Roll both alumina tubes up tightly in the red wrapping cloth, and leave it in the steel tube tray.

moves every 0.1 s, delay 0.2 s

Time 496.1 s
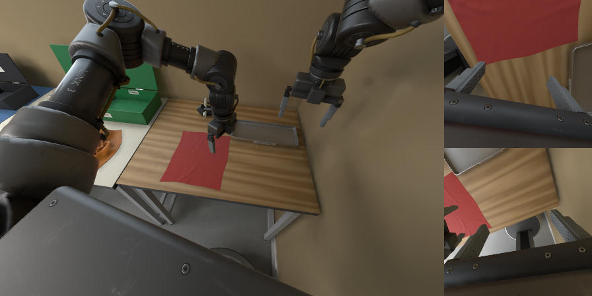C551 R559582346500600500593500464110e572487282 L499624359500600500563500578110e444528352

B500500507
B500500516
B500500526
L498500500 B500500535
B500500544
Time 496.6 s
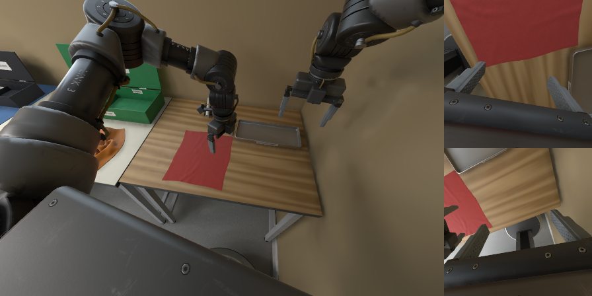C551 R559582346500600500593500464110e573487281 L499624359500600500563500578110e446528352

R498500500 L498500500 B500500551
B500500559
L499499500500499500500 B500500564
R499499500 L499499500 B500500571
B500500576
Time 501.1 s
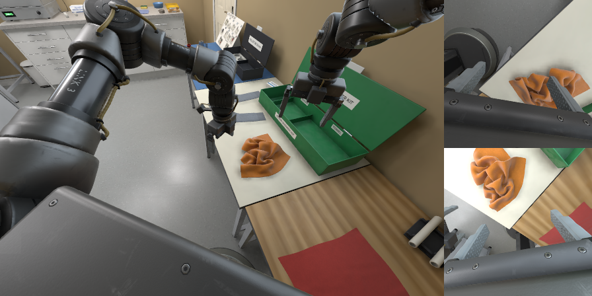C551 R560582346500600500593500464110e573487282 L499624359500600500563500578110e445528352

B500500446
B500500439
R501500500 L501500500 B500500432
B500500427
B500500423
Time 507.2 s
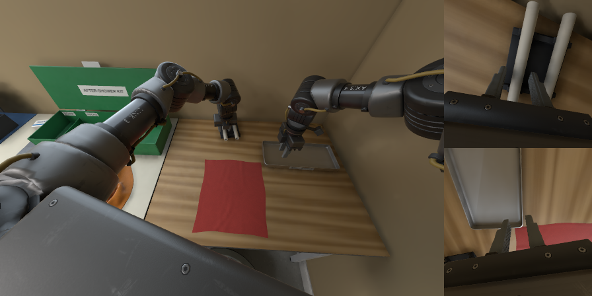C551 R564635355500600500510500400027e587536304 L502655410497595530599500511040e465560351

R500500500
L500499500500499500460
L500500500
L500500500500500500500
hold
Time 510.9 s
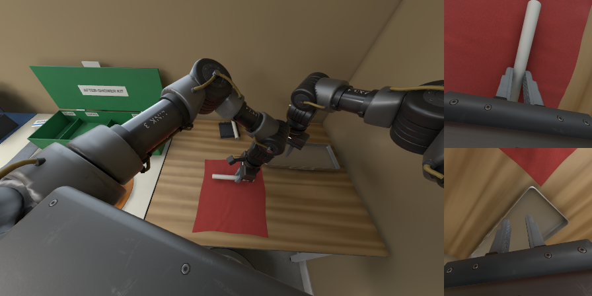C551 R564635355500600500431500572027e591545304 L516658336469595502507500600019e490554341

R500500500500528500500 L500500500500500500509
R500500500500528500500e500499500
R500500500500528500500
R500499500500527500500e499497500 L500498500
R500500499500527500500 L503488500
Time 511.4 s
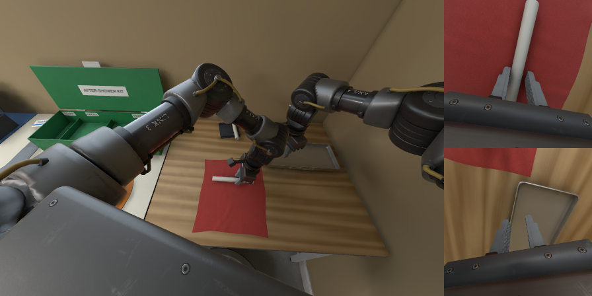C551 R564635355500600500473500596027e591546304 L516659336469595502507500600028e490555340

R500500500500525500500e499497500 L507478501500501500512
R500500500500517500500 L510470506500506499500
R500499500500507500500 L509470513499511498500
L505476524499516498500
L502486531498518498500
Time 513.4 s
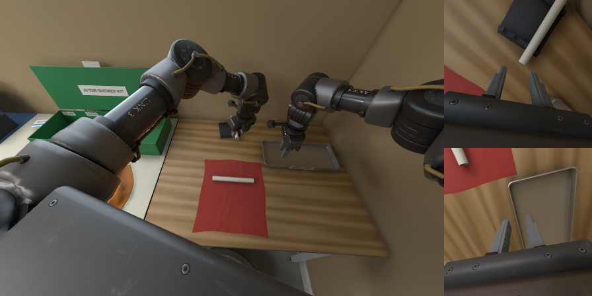C551 R564635355500600500507500600027e591545304 L518641393491596526593499536040e478546347

L498503535503519502500e501517501
L499510526502513501500e504523499
L499515515
L500511507501501500500
hold
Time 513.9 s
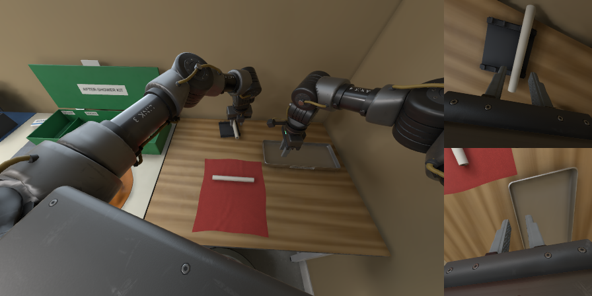C551 R564635355500600500507500600027e591544304 L517644408497595530599500512040e479554346

hold
hold
hold
R500500500 L499506502
L499513504
L499520506
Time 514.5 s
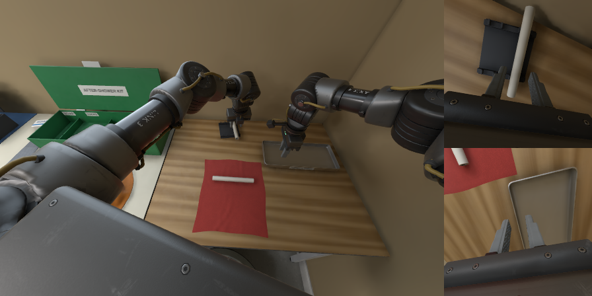C551 R564635355500600500507500600027e591545304 L517646409496595531599500512040e480557346

L499520507e513527490
L499518505e513526489
L499513504
L500507502
hold
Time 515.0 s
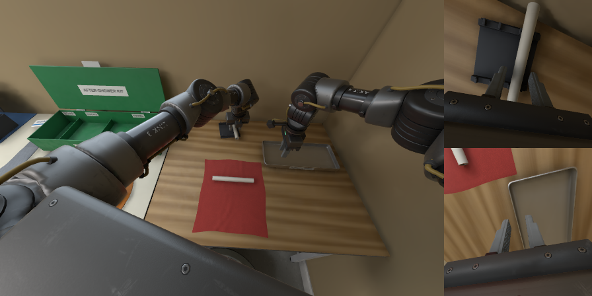C551 R564635355500600500507500600027e591545304 L517654411496595530599500512040e486568341

hold
hold
hold
L500499500500500500460
hold
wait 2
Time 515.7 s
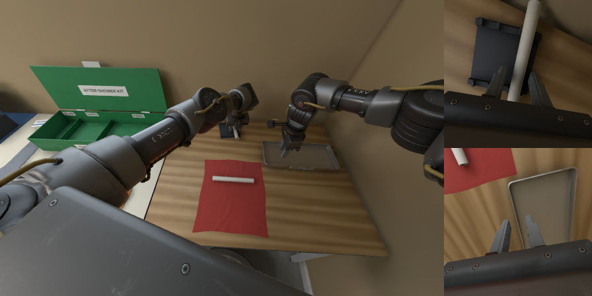C551 R564635355500600500507500600027e591545304 L517655411496595531599500512031e487570341

hold
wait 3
L500489500
L500478499500499500500
L500471493499493499500
L500474483498486499500
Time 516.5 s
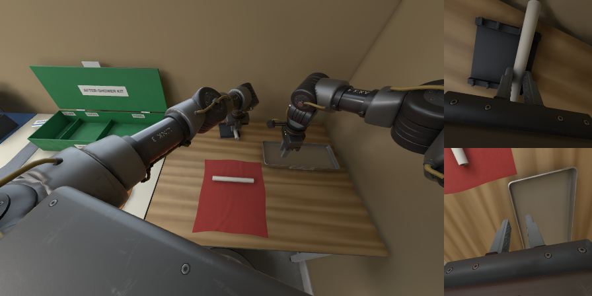C551 R564635355500600500507500600027e591545304 L517653411496595531599500512019e485565342

L500482475497482498500
L499491469497481499500
L499498466497480499500
L499500465497480499500
L500501465498480499500
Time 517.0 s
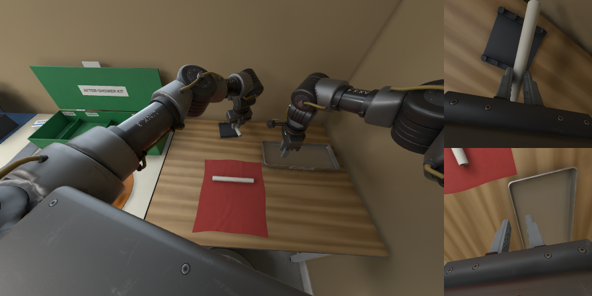C551 R564635355500600500507500600027e591545304 L517644401491596526593499537019e479557347

L500501466498481500500e499493500
L500502465498481500500e502490500
L500502465498480500500e504488499
L499502465499480501500e506490498
L500501466499480501500e508489497
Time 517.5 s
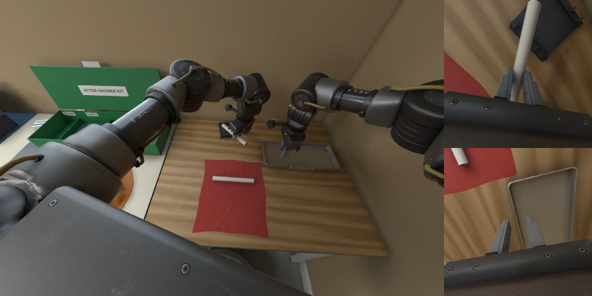C551 R564635355500600500507500600027e591545304 L517644382484597518573499569019e477553347

Re499500500 L500501466499481501500e509490496
L499502466499481502500e510491495
L500501466500480502500e512488494
L500501465500480502500e511491494
L500500466500480502500e512488493
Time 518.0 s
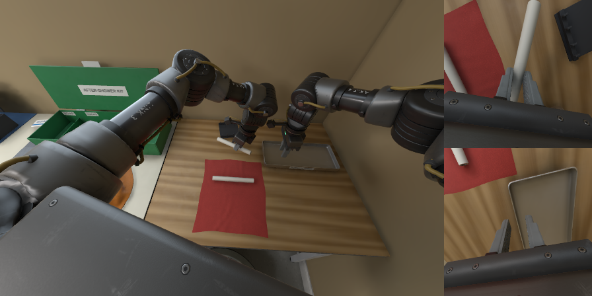C551 R564635355500600500507500600027e591545304 L516645365477597511545501589019e482548345

L499502467501481503500e511495494
L499505468501481503500e511500494
L500511469501482503500e512504494
L500520477501487502500e511511495
L500527484500493501500
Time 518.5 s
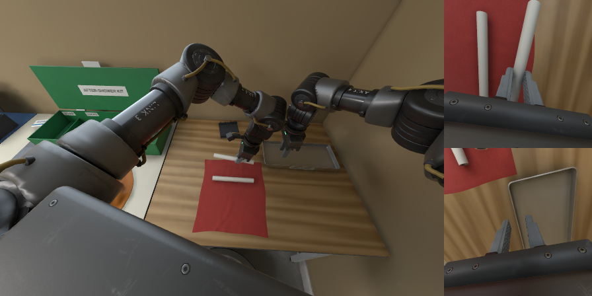C551 R564635355500600500507500600027e591545304 L516647350471596504516500599019e487546342

L499527492
L500519497
L500510500
L500504499501500500510
L500500500501500500509
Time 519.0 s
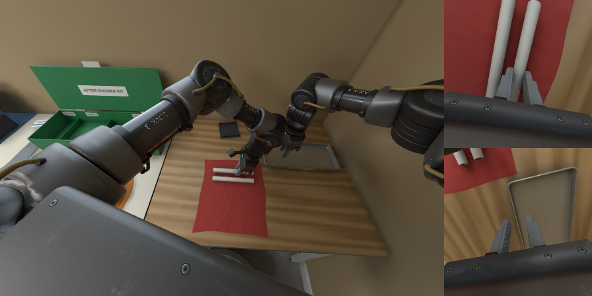C551 R564635355500600500507500600027e591545304 L516658344469595502507501600019e490555341

L500500500
hold
hold
hold
R499501499 L501498500
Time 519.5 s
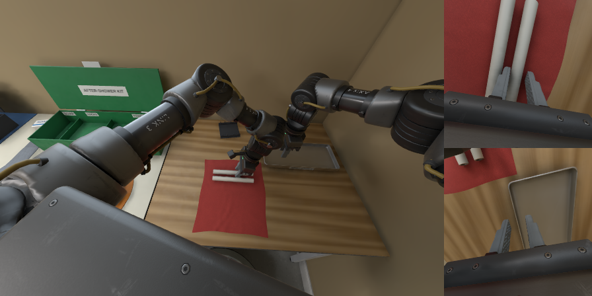C551 R564635355500600500507500600027e591545304 L516659345469595502507500600028e490555341

R496506497500502500500 L503489499
R492511496500503500500 L506482499500501499500
R493509496 L505484500e502482499
Le506483496
R499501499500501500500 L500498501499500500500e506486496
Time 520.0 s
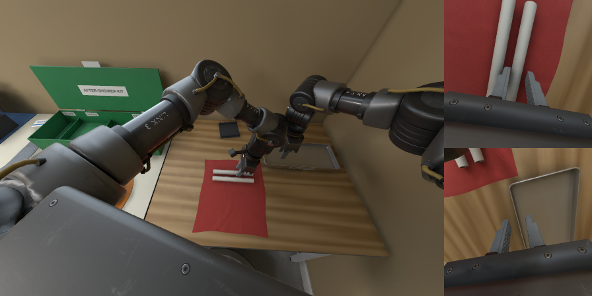C551 R562638353500600500510500600027e591547304 L518654345470595503508499600028e490550341

R494509497500503500500 L498492507498502494500e488481506
R486519493500505500500 L495485514497505488500e465477518
R481524491500506500500 L487488523498507483500e443485528
R481523491500506500500 L481497527498508483500e436497528
R486519493500505500500 L480503525498506485500e442506522
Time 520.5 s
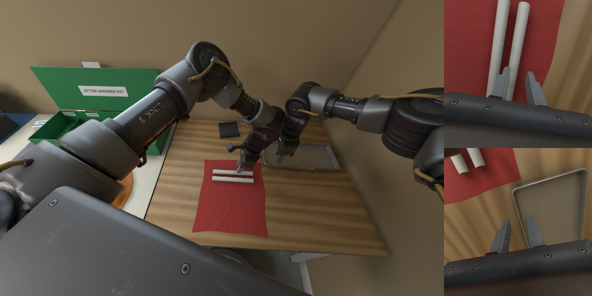C551 R558643352500600500515500599027e589552305 L516650348480598501512501599028e479542346

R491515494500503500500 L486504520498505489500e454510515
R496508496500502500500 L493502511499503493500e472509508
L498500504e488503503
Le496500501
hold
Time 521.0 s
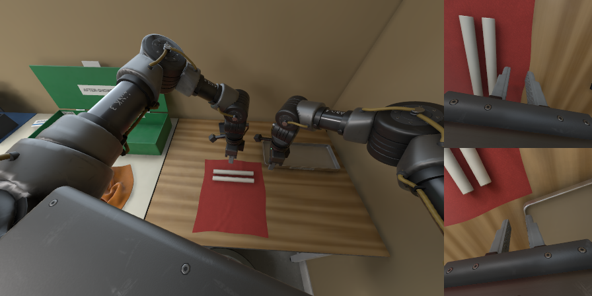C551 R553650349500600500521500598027e588556305 L510650358500600500521500598028e460544352

hold
B500500504
B500500517
B500500535
R497500501 L498500501 B500500546
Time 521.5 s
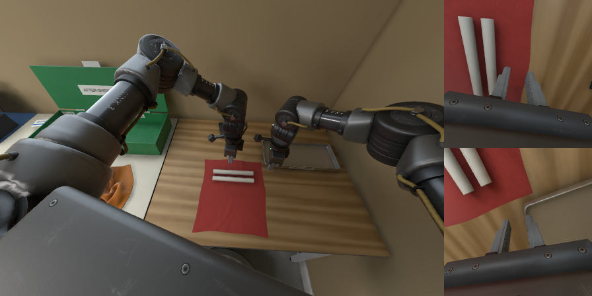C551 R553650349500600500521500598027e587556305 L510650358500600500521500598028e460544353

L496500501 B500500545
L498500500 B500500534
hold
R504500498 L504499499
hold
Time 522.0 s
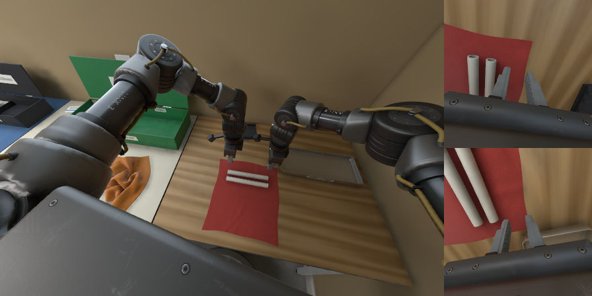C551 R553650349500600500521500598027e588556305 L510650358501600500521500598028e461544352

hold
L499500500
hold
hold
hold
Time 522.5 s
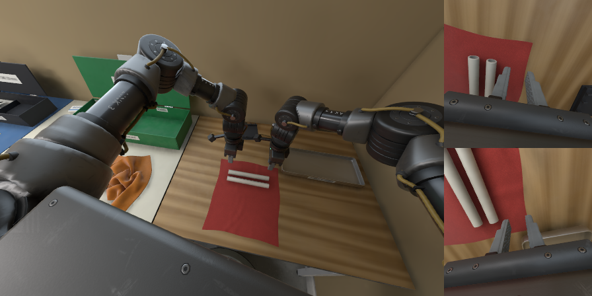C551 R553650349500600500521500598027e588556305 L510650358500600500521500598028e461544352

hold
hold
R498509499 L498510500
R498519499 L498519500
R498523499 L499524500
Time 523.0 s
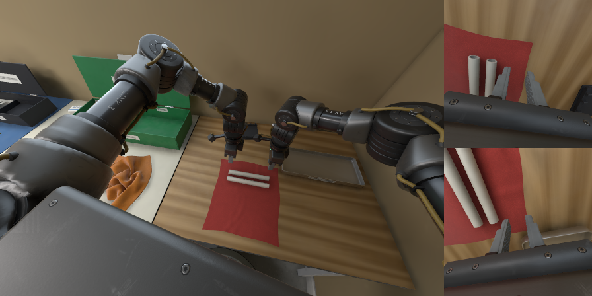C551 R553651349500600500521500598027e588557305 L510650358500600500521500598028e460545353

R500519500 L500520500
R500513499 L499514500
R500508499 L499508499
hold
R499503500 L500503500500500500497
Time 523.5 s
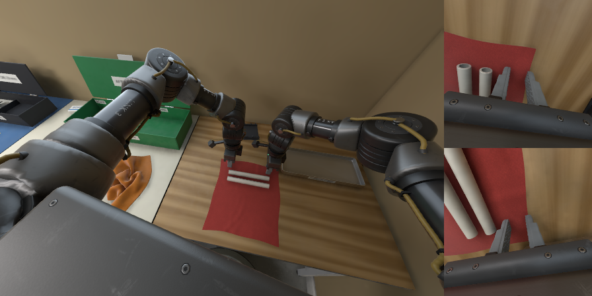C551 R552660348500600500521500598027e586563305 L509660358500600500521500598028e461552353

hold
R500503500500500500497
R500503500500500500496 L500503500500500500497
R500503500499500500508
R500503500499500500497 L500503500500500500497
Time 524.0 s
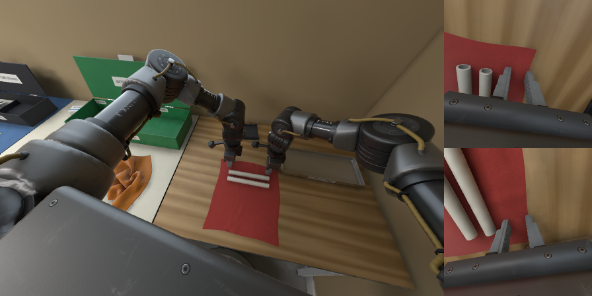C551 R552660349500600501521499598027e586563306 L509660358500600500521500598022e461552353

R500503500500500500500
R500503500500500500497 L500503501499500500497
hold
R500503500500500500497 L500503500500500500497
hold
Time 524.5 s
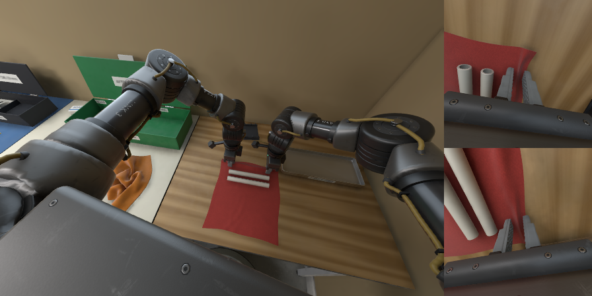C551 R552660349500600500521500598019e586563306 L509660358500600500521500598017e461552353

R500503500500500500497 L500503500500500500497
hold
R500503500499500500497 L500503500499500500497
hold
R500503500500500500497 L500503500500500500497
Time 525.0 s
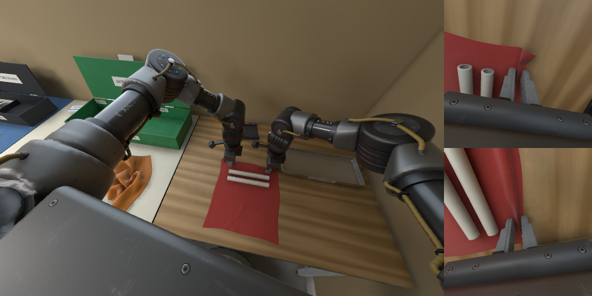C551 R552660349500600501521499598011e586563306 L509660358500600500521500598007e461552353

hold
R500503500500500500497
hold
hold
L500503501499500500496
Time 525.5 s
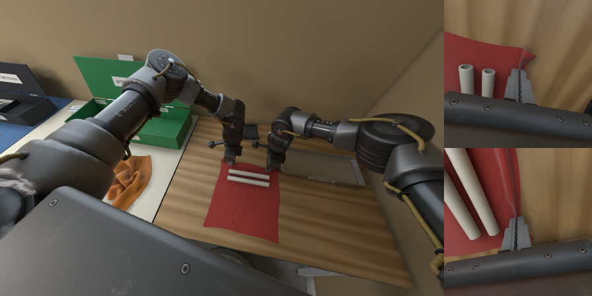C551 R552660349500600501521499598002e586563306 L509660358500600500521499598002e461552353

hold
hold
R500494497 L499494497
R499485493 L499484493
R499477488 L498477488
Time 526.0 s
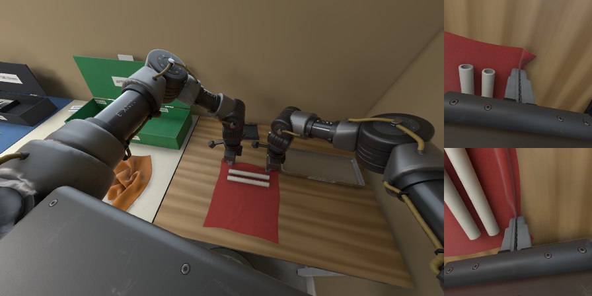C551 R552660349500600500521500598002e586563306 L509660358500600500521500598001e461552353

R497477482 L496477481e498480499
R496483476 L496483475e499484499
R495490473 L495490472
R495498471 L494498471
R494503471 L494503470
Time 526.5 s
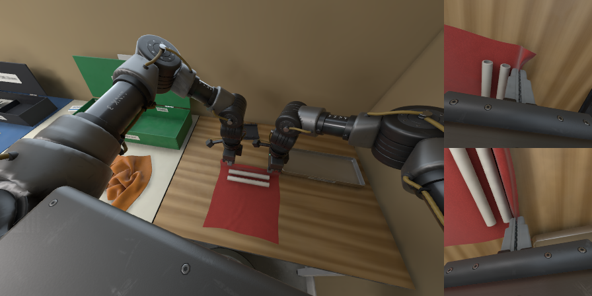C551 R550650339500600501521499598002e593557304 L507650348500600500521500598001e458544353

R494507470e509504496 L494507470
R494507471 L494507471
R495506476 L495506476
R496505481499500500511 L496505481500500500511
R497504486e502500499 L497504485
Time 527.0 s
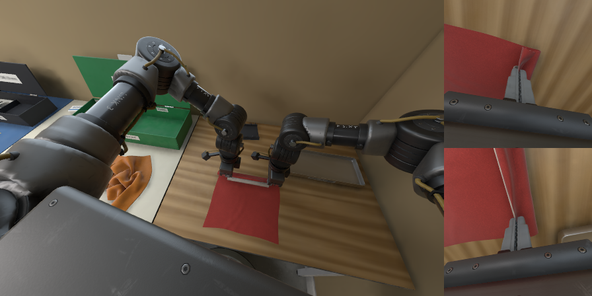C551 R548652325500600501521499598002e598559302 L504652334500600500521500598001e459546353

R498503488e501495500 L498503487
R497502486e499492501 L497502485
R496501481e498496501 L496502482
R495500477e500498500 L495500478
R494500473500500500514 L494500474500500501514
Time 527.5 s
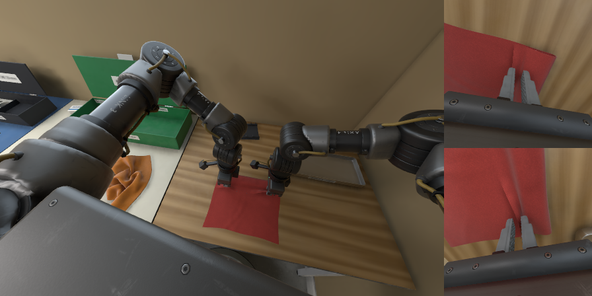C551 R546654317500600500521500598013e598557302 L503654326501600500521500598012e461548352

R493498469 L493498469
R493496465e499502501 L493496465e519499495
R492494463e493490504 L492494463
R492494462e488486506 L492494462
R492494465 L493495466
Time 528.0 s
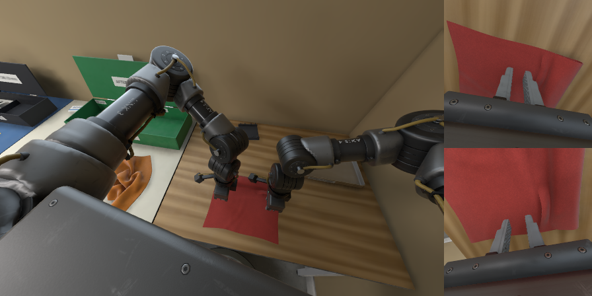C551 R542652301500600500522500598027e597556302 L499652310500600500521500598026e469548350

R493498468 L493498468
R494499473 L494499473
R496501477 L495500477
R496501481 L496501481
R496501486 L497501486
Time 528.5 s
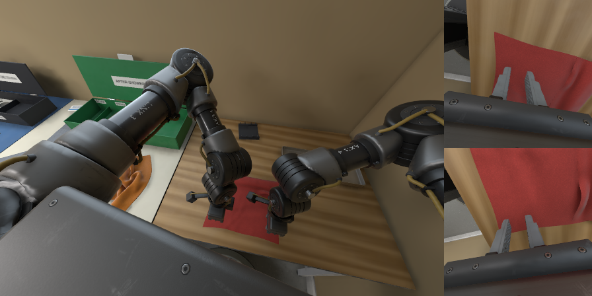C551 R539651286500600500521500598027e590556305 L496651295500600500521500598026e481550345

R498500492 L498500492
L499500497
R500500500
hold
hold
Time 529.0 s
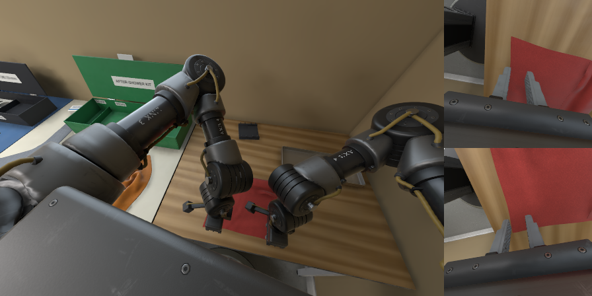C551 R538651282500600500522500598027e588557305 L495651291500600500521500598026e485552343

R498508501 L498508502
R496517502 L497517504
R496520502 L496521503
R498517501 L498518502
R499512500 L499512500
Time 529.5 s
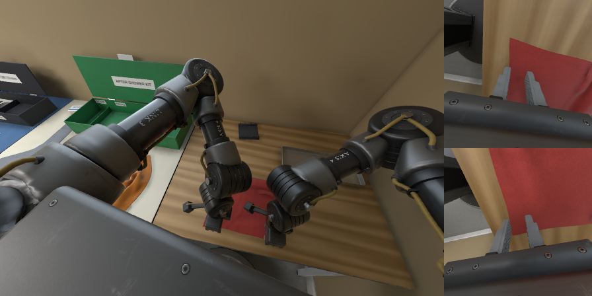C551 R537655283500600500521500598027e587562305 L495655292500600500521500598026e483557345

R500508499 L500507500
L500503500
L500503500
R500503500
R500503500500500500497 L500503500500500500497
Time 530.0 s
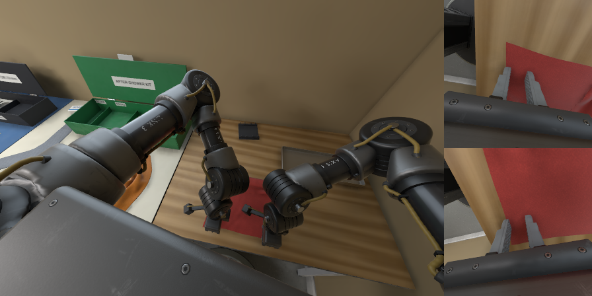C551 R537659283500600500521500598027e587565305 L494659293500600500521500598026e482561345

hold
hold
L500503501500500500497
R501503501500500500497
L500503501500500500497
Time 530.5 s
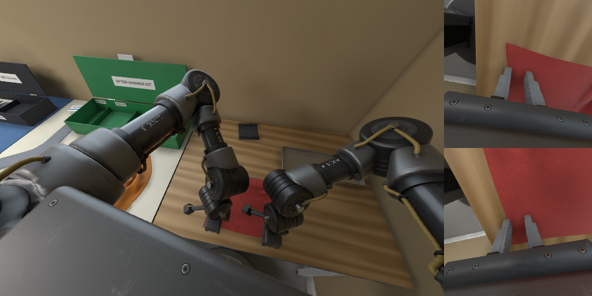C551 R537659283500600500521500598024e587565305 L494659293500600500521500598021e482560345

R501503501500500500497
L500503501500500500497
R501503500500500500497
L500503500500500500497
R500503500500500500497
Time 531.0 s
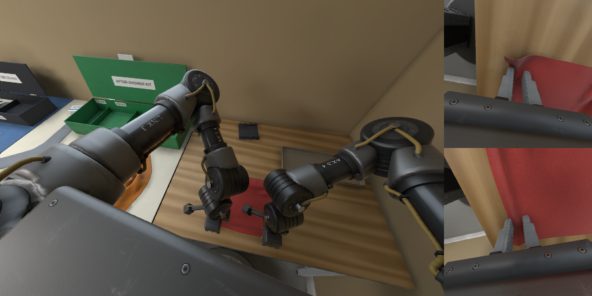C551 R537659283500600500521500598016e588565305 L494659293500600500521500598016e482561345

L500503501500500500497
R501503501500500500497
L500503501500500500497
R501503501500500499497
L500503501500500500497
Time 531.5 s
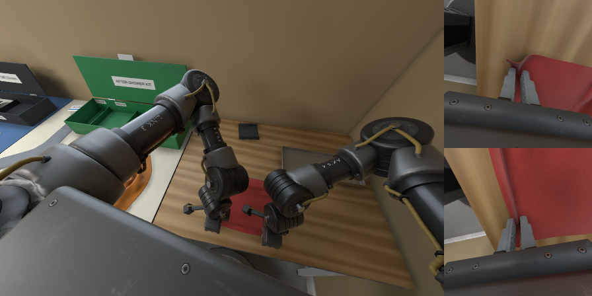C551 R537659283500600500521500598010e588565305 L494659293500600500521500598006e481561345

R500503501500500500497
hold
hold
hold
R502493507 L502494507
